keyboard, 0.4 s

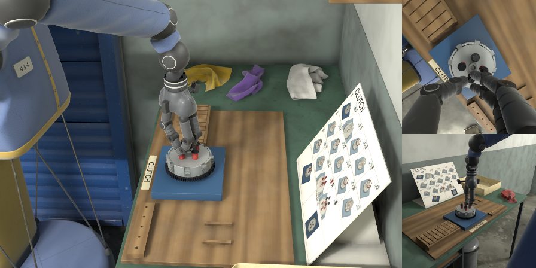R -82 876 1265, 1 100 0, 73 -1 -68, 3, tips 0 -13 177, 15 12 178, -15 13 178. Base. Camera 1805, -2 56 83, 100 3 0

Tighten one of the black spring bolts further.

> f1 s1 q3 x3 thumb 0 7 -2 index 0 -4 -1 middle 0 -3 -2
